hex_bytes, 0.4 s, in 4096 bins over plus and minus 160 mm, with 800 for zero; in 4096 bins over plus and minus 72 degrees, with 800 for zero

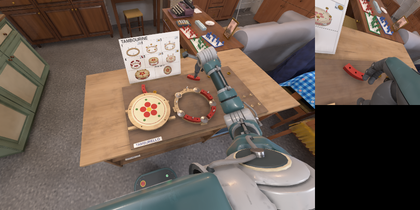R 251 534 580, 0 100 0, 38 0 93, 36, tips 15 21 125, 24 72 125, 6 72 125, -10 40 66, -22 39 60. Base. Camera 680, 0 84 54, 100 0 0

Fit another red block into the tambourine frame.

847B47A10800800800A00800800800800800800800800800800800800800800800800800800
